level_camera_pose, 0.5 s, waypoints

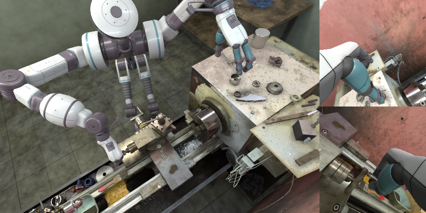R -299 984 342, -12 99 -9, 54 -1 -84, 0, tips 20 50 152, 25 63 155, 9 54 81. L 218 508 542, 12 99 -3, -50 9 86, 104, tips 22 2 155, 30 -120 156, 6 -123 154. Camera 1342, -6 82 57, 100 8 0
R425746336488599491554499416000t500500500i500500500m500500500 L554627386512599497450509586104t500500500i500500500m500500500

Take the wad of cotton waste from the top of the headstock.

R427754333488599491553499415000t505530487i506470485m500501498 L567639391523597498425519563110t500505498i500497498
